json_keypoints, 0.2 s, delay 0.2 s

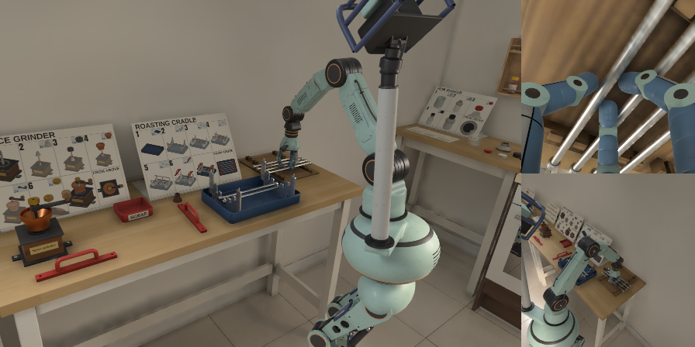R 452 -195 940, 0 0 -100, 94 -34 0, 22, tips 0 -19 147, 16 10 147, -17 10 147. Base. Camera -305 1291 1604, 48 -79 -39, -84 -54 6
{"arm": {"points": [451.9, -194.9, 1059.8, 432.3, -187.6, 939.8, 471.7, -202.0, 939.8], "thumb": [0.0, -18.7, 146.9], "index": [16.3, 9.9, 146.9], "middle": [-16.6, 9.7, 146.7]}, "base": [0.0, 0.0, 0.000]}

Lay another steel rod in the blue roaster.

{"arm": {"points": [451.9, -195.0, 1059.9, 437.9, -189.7, 939.9, 466.1, -200.1, 939.9], "thumb": [0.0, -12.7, 146.9], "index": [11.3, 6.8, 146.9], "middle": [-11.6, 6.7, 146.7]}, "base": [0.0, 0.1, 0.000]}
